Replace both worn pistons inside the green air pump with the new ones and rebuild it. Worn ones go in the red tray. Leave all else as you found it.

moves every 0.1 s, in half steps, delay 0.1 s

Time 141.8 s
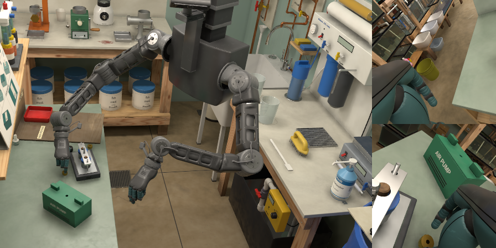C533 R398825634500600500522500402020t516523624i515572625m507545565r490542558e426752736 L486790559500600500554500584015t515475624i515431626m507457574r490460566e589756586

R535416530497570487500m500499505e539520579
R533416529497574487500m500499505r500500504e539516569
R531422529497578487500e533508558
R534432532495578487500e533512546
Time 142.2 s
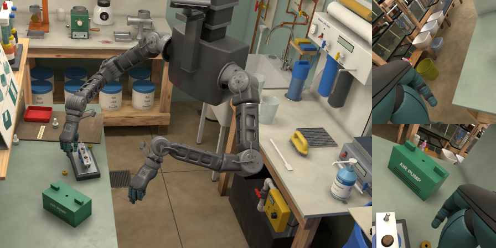C533 R405807640508600496474498403022t516521624i515573625m507544573r490540565e432754752 L486790559500600500554500584015t515475624i515431626m507457574r490460566e589756586

R537452530493578486500e546526534
R537474530490578488500
R535490530489574492500
R531498527491566492500
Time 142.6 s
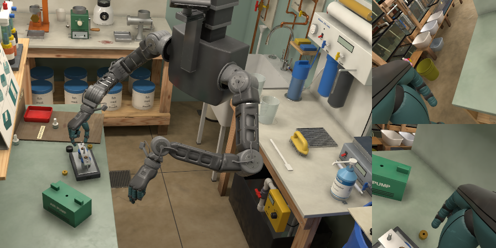C533 R413796648512598483421499439022t516521624i515573625m507543574r490540566e442759761 L486790559500600500554500584015t515475624i515431626m507457574r490460566e589756586

R521502517495542495500
R509502506498516498500
hold
R500502498
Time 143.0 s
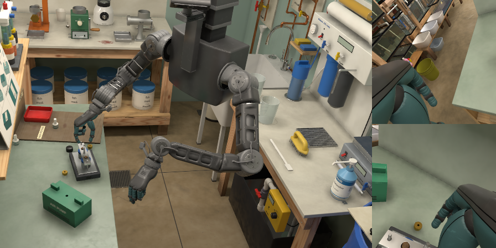C533 R416796651509597477408499461022t516521624i515573625m507543574r490540566e451765761 L486790559500600500554500584015t515475624i515431626m507457574r490460566e589756586

hold
R500518498
R500538500
R502558502
